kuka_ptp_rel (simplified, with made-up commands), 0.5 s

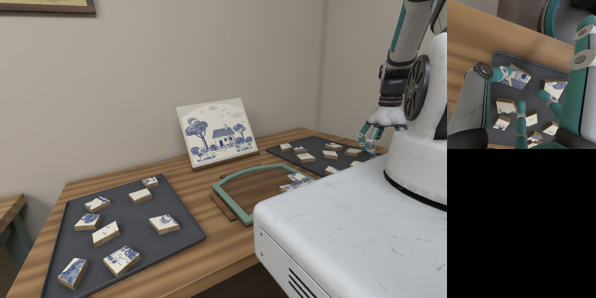R joints 55 34 104 1 43 -109, 364 -434 55, 0 1 -100, 60 80 1, 66, tips 0 -41 147, 112 -36 130, 24 33 147, -24 33 147, -109 -35 133. Torso joints 692. Base. Camera -8 317 341, 86 -38 -34, -43 -90 -9

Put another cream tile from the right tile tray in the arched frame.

PTP_REL {A1 0.57, A2 1.61, A3 -1.45, A4 -0.66, A5 -0.21, A6 -1.37}
GRIP(66.4)
SET_little({little_x 0.7, little_y 0.0, little_z 1.1})
